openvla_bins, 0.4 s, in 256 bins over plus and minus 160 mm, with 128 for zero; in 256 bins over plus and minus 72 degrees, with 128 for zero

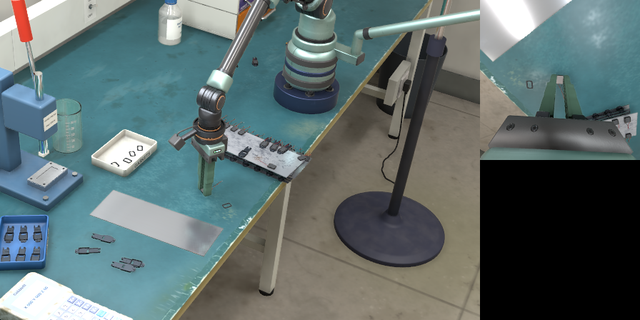R -79 61 1754, -8 80 59, -50 -54 67, 13. Camera 1898, 9 -81 -58

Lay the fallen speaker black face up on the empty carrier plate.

133 115 132 125 157 149 27
